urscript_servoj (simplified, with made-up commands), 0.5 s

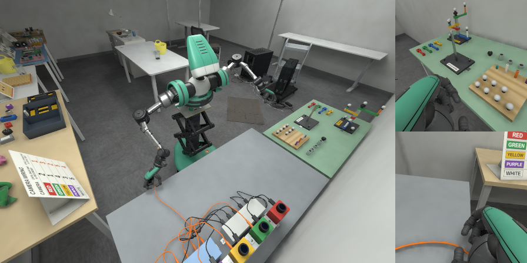R joints -9 74 8 95 27 -72 130, 463 -641 816, 48 -12 -87, -25 -97 0, 11, tips 17 28 107, 18 65 108, 6 44 74, -10 40 66, -22 39 60. L joints 60 117 -54 131 -120 55 -69, 440 470 991, 44 -20 -88, -42 -91 -1, 14, tips 17 -27 107, 17 -68 108, 6 -43 74, -10 -40 66, -21 -39 59. Torso joints 210. Base. Camera 1009 -753 1748, -58 46 -68, 60 80 2
right: servoj([-0.1623, 1.2891, 0.1342, 1.6664, 0.4654, -1.2546, 2.2640])
right: rq_move(225)
right: set_thumb([0.017, 0.028, 0.107])
right: set_index([0.018, 0.065, 0.108])
right: set_middle([0.006, 0.044, 0.074])
right: set_ring([-0.010, 0.040, 0.066])
right: set_little([-0.022, 0.039, 0.060])
left: servoj([1.0546, 2.0424, -0.9470, 2.2824, -2.0977, 0.9519, -1.2079])
left: rq_move(219)
left: set_thumb([0.017, -0.027, 0.107])
left: set_index([0.017, -0.068, 0.108])
left: set_middle([0.006, -0.043, 0.074])
left: set_ring([-0.010, -0.040, 0.066])
left: set_little([-0.021, -0.039, 0.059])
set_torso([0.210])
set_base([0.000, 0.000, 0.0000])

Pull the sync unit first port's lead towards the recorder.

right: servoj([-0.0105, 1.2758, -0.0374, 1.6146, 0.4325, -1.2833, 2.3286])
right: rq_move(224)
right: set_index([0.017, 0.065, 0.108])
right: set_little([-0.021, 0.039, 0.060])
left: servoj([1.0542, 2.0422, -0.9482, 2.2826, -2.0990, 0.9512, -1.2070])
set_base([0.000, 0.000, 0.0001])
